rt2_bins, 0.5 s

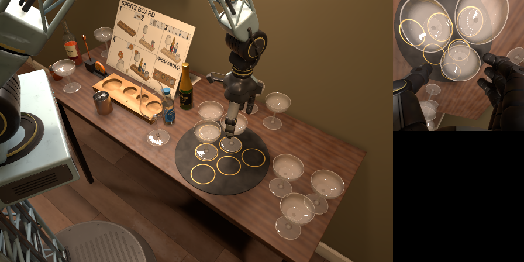R 666 -11 143, 0 0 -100, 75 67 0, 110, tips 0 -67 176, 30 57 178, 0 66 178, -30 56 178. Base. Camera 223 -586 832, 32 61 -72, 89 -46 0

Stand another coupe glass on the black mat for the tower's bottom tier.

0 146 50 142 128 128 79 70 128 128 128 128 128 128 128 128 128 128 128 128 128 128 128
